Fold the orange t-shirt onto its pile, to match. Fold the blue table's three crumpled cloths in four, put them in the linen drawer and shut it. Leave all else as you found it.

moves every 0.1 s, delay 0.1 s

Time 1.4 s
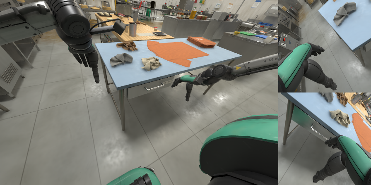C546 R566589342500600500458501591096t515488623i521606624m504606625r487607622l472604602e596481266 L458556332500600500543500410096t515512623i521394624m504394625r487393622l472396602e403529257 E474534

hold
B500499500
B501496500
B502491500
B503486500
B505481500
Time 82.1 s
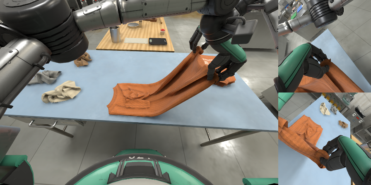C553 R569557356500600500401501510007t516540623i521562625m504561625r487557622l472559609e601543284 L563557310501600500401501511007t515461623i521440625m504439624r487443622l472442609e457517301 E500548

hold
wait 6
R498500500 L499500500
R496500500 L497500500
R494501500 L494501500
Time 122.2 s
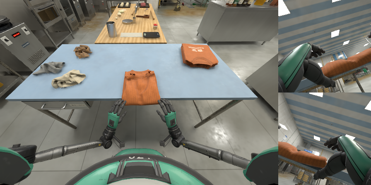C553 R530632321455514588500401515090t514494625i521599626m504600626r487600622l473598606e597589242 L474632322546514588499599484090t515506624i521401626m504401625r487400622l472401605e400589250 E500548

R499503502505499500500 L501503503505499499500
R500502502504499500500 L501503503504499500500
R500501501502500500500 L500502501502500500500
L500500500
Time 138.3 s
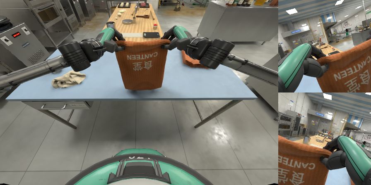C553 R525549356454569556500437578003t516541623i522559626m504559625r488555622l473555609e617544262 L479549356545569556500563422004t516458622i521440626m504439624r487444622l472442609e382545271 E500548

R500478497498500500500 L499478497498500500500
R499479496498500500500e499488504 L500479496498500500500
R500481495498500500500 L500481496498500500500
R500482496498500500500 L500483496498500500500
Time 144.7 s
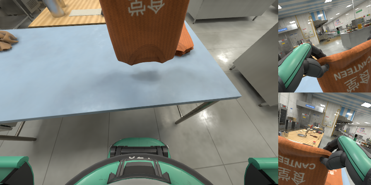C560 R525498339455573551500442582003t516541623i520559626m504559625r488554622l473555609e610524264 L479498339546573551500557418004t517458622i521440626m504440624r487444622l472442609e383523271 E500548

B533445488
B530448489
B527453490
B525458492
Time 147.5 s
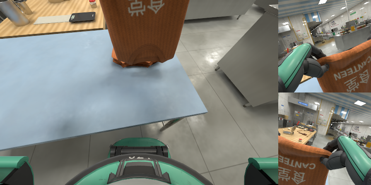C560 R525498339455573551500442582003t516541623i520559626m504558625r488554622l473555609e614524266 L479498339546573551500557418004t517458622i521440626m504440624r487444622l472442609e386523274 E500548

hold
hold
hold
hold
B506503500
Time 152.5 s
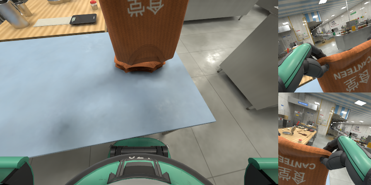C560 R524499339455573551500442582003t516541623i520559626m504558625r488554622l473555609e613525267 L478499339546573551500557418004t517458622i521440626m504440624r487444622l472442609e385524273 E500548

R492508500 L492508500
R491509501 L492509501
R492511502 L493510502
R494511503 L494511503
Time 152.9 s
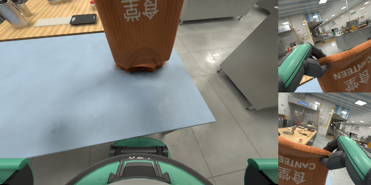C560 R521503339455573551500442582003t516541623i520559626m504558625r488554622l473555609e612526268 L475503339546573551500557418004t517458622i521440626m504440624r487444622l472442609e382526269 E500548

R497511506499500500500 L496511505
R499512508 L498512508499500500500
R500512512 L499512512
R500512515499500500500 L500513515499500500500
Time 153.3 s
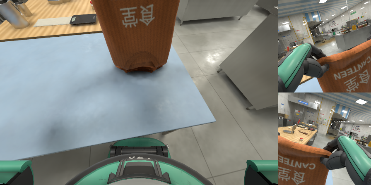C560 R519508342455573551500443582003t516541623i520559626m504558625r488554622l473555609e611529269 L473508342546573551500557418004t517458622i521440626m504440624r487444622l472442609e381528268 E500548

R500513517 L500513517
R500513518 L500513518499500500500
R501513519499500500500 L500513518499500500500
R501512518498500500500 L501512518499500500500
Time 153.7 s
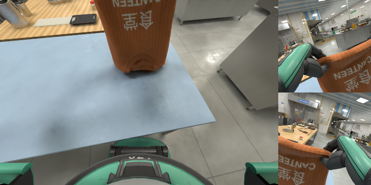C560 R519514350455574550499444583003t516541623i520559626m504558625r488554622l473555609e610531271 L473514350546574549500556417004t517458622i521440626m504440624r487444622l472442609e383531270 E500548

R500513518e497503504 L501513518498500500500
R500513519498501501500 L500513519498500500500e505502506
R501513520498501501500 L500513519498500500500e505502506
R501513519498500500500 L500512519498499500500e506503507
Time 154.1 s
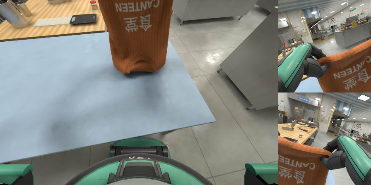C560 R520520358454575547500447585003t516541623i520559626m504558625r488554622l473555609e608533273 L473520358546575547500553415004t517458622i521440626m504440624r487444622l472442609e385533273 E500548

R501514518498500500500 L501514519498500500500e507505508
R501514518498500500500 L501514518498500500500e506504507
R500515518498500500500 L501515518498500500500
R500514518498500500500 L501514518498500500500
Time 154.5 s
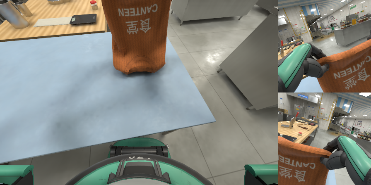C560 R520525365454577545500449586003t516541623i520559626m504558625r488554622l473555609e606534275 L474525365545577545500551414004t517458622i521440626m504440624r487444622l472442609e387534275 E500548

R501514517498500500500 L500514517498500500500
R501514517498500500500 L501514516498500500500
R501514516498501500500 L501514516498499500500
R501514516498500500500 L501514516498499499500
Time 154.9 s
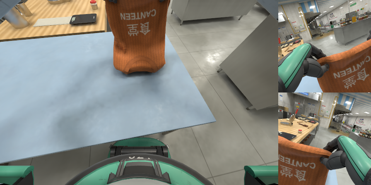C560 R520532372454578542500452588003t516541623i520559626m504558625r488554622l473555609e603536278 L474532372545578542500548412004t516458622i521440626m504440624r487444622l472442609e390536278 E500548

R501514515498500500500 L500513515498500500500
R501513514498500500500 L500513514498500500500
R501512513 L500512513
R501511513499501500500 L501512512499500500500
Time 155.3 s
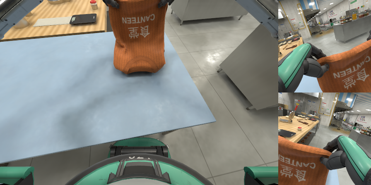C560 R521538379454580540499455589003t516541623i520559626m504558625r488554622l473555609e600538280 L474538379545580540500545411004t516458622i521440626m504440624r487444622l472442609e394538281 E500548

R500511512498500500500 L501511512498500500500
R500511510498500500500 L501511511
R501510509 L500510510499500500500
R501508508499501500500 L500509508499500500500
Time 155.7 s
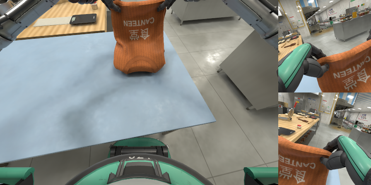C560 R521543384455581538500458591003t516541623i520559626m504558625r488554622l473555609e598539283 L475543384546581538500543410004t516458622i521440626m504440624r487444622l472442609e397539283 E500548

R501507507e496498503 L500507507499500500500
R500506506499500500500 L500506506
R500504505 L500504505
R500504504 L501504503499500500500
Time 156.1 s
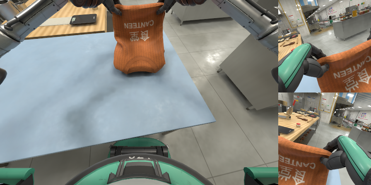C560 R521547388455581537500459591003t516541623i520559626m504558625r488554622l473555609e595540284 L475547388546581537500541409004t516458622i521440626m504440624r487444622l472442609e399541285 E500548

L500502502
hold
hold
hold
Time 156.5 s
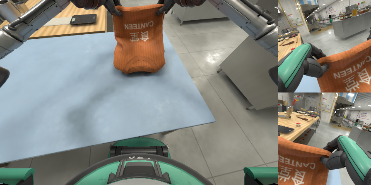C560 R521548389455581536500459591003t516541623i520559626m504558625r488554622l473555609e595540284 L475548388546581536500540409004t516458622i521440626m504440624r487444622l472442609e399541285 E500548

R500500499
hold
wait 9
R500499501 L500499501
R500499503 L500499502
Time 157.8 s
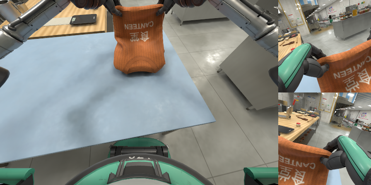C560 R521548389455581537500459591003t516541623i520559626m504558625r488554622l473555609e595540284 L475548389546581536500540409004t516458622i521440626m504440624r487444622l472442609e399541285 E500548

R500500505 L500500504
R500500506 L500500507
R500500508 L500500509
R500500510 L501500510
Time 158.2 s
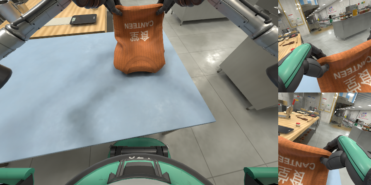C560 R521548391455581536500459591003t516541623i520559626m504558625r488554622l473555609e594540285 L475548391546581536500540409004t516458622i521440626m504440624r487444622l472442609e401541286 E500548

R501500511 L501501511
R501500512 L500501512e507496506
R500500512 L500501512
R500501512 L500500512
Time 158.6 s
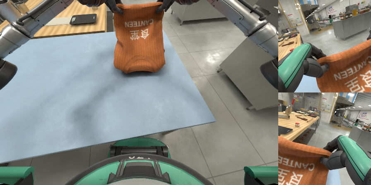C560 R522548396455581536500459591003t516541623i520559626m504558625r488554622l473555609e591539287 L475548396546581536500540408004t516458622i521440626m504440624r487444622l472442609e404539288 E500548

R500500511 L500500511
R501500511 L500500511
R500499509 L500500510501499500500
R500500508 L501500508
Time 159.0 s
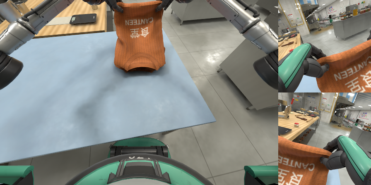C560 R522549401455581536500459591003t516541623i520559626m504558625r488554622l473555609e586539290 L475549401546581536500541409004t516458622i521440626m504440624r487444622l472442609e408539291 E500548

R500500505 L500499505
R501499503 L500499503
hold
R500499500
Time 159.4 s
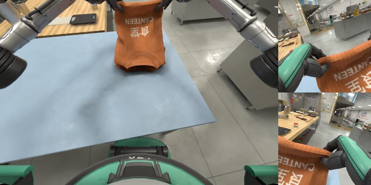C560 R522549403455581536500459591003t516541623i520559626m504558625r488554622l473555609e585538291 L475549403545581537500541409004t516458622i521440626m504440624r487444622l472442609e410538292 E500548

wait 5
R500500500 L500500500
R500502501499500500500 L500502501499500500500
R500504502 L500504502
R500506503498500500500 L500506503498500500500
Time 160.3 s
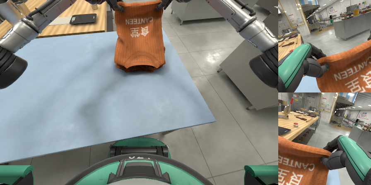C560 R522550403455582536500460592003t516541623i520559626m504558625r488554622l473555609e584539291 L475550403545582536500540408004t516458622i521440626m504440624r487444622l472442609e410539292 E500548

R500508503498500500500 L501508503498500500500
R501509504498500500500 L501509504498500500500
R501511504497500500500 L500511505497500500500
R500513505497500500500e493498503 L500513505497500500500
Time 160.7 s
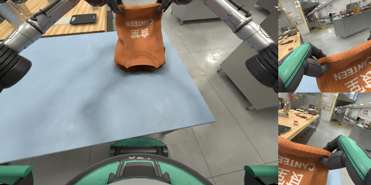C560 R522553405455583533500463593003t516541623i520559626m504558625r488554622l473555609e582539292 L476553405545583533500537407004t516458622i521440626m504440624r487444622l472442609e413539293 E500548

R500514505497500500500 L501514505497500500500
R501514506496500500500 L501515505496500500500
R501516506496500500500 L500515506496500500500
R500516506496500500500 L500516506496500500500
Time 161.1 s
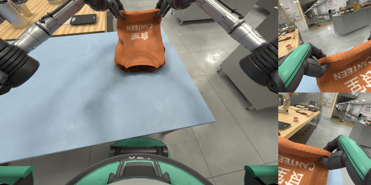C560 R522560407455584528500468595003t516541623i520559626m504558625r488554622l473555609e578540294 L476560407546584529500532405004t516458622i521440626m504440624r487444622l472442609e417540295 E500548

R500516505496500500500 L500516506496500500500
R501516505496500500500 L500516505496500500500
R501516505496501500500 L501515505497500500500l500501500
R500515505496501500500 L501515505497499500500
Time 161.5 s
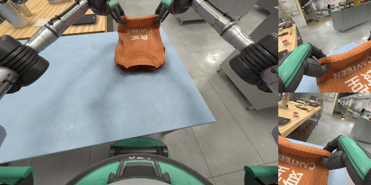C560 R523567410454586523500474596003t516541623i520559626m504558625r488554622l473555609e572541295 L476567409546586523500526404004t516458622i521440626m504440624r487444622l472442609e423542296 E500548

R500514504497500500500 L501514505496499500500
R500514504497500500500 L500513504496500500500
R501513504497500499500 L500511504497500501500
R501511503497500499500 L500511503497500501500
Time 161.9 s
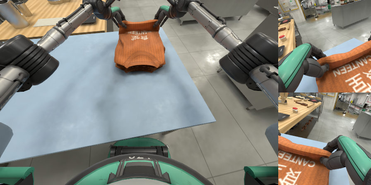C560 R523573411454587520500478598003t516541623i520559626m504558625r488554622l473555609e567541296 L476573411546587519500522402004t516458622i521440626m504440624r487444622l472443609e427542297 E500548

R501509502497500500500 L500509503498500500500
R500507502 L500507502498500500500
R500505501499500500500 L500505501
R500503501 L500503501
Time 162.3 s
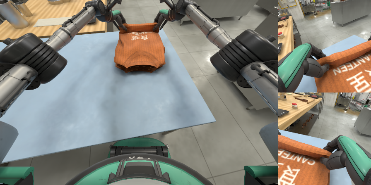C560 R523577412454588516500482598003t516541623i520559626m504558625r488554622l473555609e560540298 L476577412545588516500518402003t516458622i521440626m504440624r487444622l472443609e434541298 E500548

R500502500
L500501500
hold
hold
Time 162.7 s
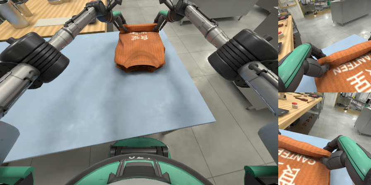C560 R523578412455588516500482598003t516541623i520559626m504558625r488554622l473555609e560540298 L477578412545588516500518402003t516458622i521440626m504440624r487444622l472443609e434541299 E500548

hold
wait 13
R500500501 L500500501
R500500503502500500500 L500500502502500500500
R500500503 L500500503503500500500
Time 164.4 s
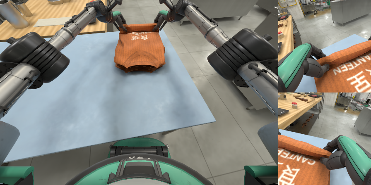C560 R523578413455588516500482598003t516541623i520559626m504558625r488554622l473555609e559540298 L476578413545588516500518402003t516458622i521440626m504440624r487444622l472443609e434541299 E500548

R500501503503500500500 L500501503503500500500
R500500503503500500500 L500500503
R500500502503500500500 L500500502502500500500
R500500502503500500500 L501499502503500500500
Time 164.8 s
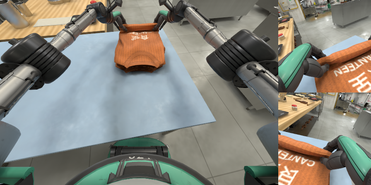C560 R523578414455587520500477597003t516541623i520559626m504558625r488554622l473555609e559540298 L476578414545587520500522402003t516458622i521440626m504440624r487444622l472443609e435542298 E500548

R500500503503501500500 L500500503504500500500
R500500503503501500500 L500500503503500500500
R500500502503500500500i500486495 L500500502503500500500t501485494m500504499
R501500502503500500500t501514494i500489496m500495498r500500499l500501500 L501500502504500499500t501486495
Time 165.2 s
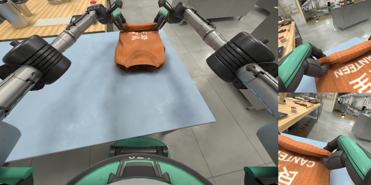C560 R523578415455586524500473596003t516541623i520559626m504558625r488554622l473555609e560542298 L476578415545586524500527404003t516458622i521440626m504440624r487444622l472443609e434543298 E500548

R500499502504500500500t500502499i500496499m500499500r500504499l500505500 L500500502504500500500t501487495i500512496
R499499502504500500500t499494501i500500499m500501500r500506500l500506500 L499499502504500500500t500492497i500509497m500503499r500500499l500498500
R499499502504500501500t499493501i501501499m500502500r500506500l500506500 L500498502504500500500t499502500i500503499m500501500r500497499l500495500
R500499502504500501500t498491501i501503499m500504500r500506500l500506500 L500498502504500500500t498510502i500498500m500498501r500493500l500493500
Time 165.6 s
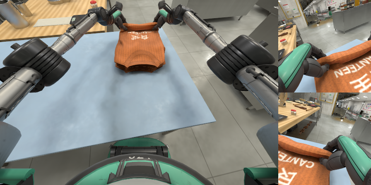C560 R523578417455584529500468595010t516535624i521560625m504560625r488559622l473561609e561543297 L476578416545584529500533405005t517459623i521440626m504439625r487443622l472441609e433544298 E500548

R500499502504500500500m500503500r500503500l500504500 L500499501504500500500t498509502i500499500r500495500
R500498502504500500500t499491500i500505500m500505500r500505500l500506500 L500499501504500500500t499512501i500494499m500495500r500493500l500493500
R500498501504500500500i500502501m500502500r500503500l500503500 L501499501504500500500t499506500i500498499m500499499r500499500l500498500
R501498501504500500500t500491499i500505500m500505500r500506500l500506500 L500498502504500500500t500507500i500494500m500494500r500494500l500494500
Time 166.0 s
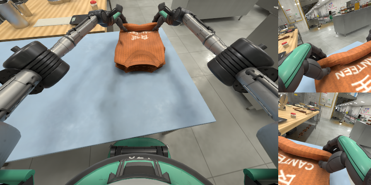C560 R523577418454583533500463593022t515528624i521564625m504564625r488564622l473567609e562544297 L477577417545583533500537407020t515471625i521436625m504436625r487436622l472434609e432546297 E500548

R500499502504500500500i500503500m500503500r500503500l500503500 L500498502504500500500t500501500i500498500m500498500r500498500l500498500
R500499502504500500500t500491500i500506500m500506500r500506500l500506500 L500498502504500499500t500505500i500494500m500493500r500493500l500493500
R499499502505500500500t500494500 L500498502504500500500t500501500i500498500m500498500r500498500l500498500
R500498502505500500500t500492500i500506500m500506500r500506500l500506500 L499498502504500500500t500507500i500493500m500493500r500493500l500493500
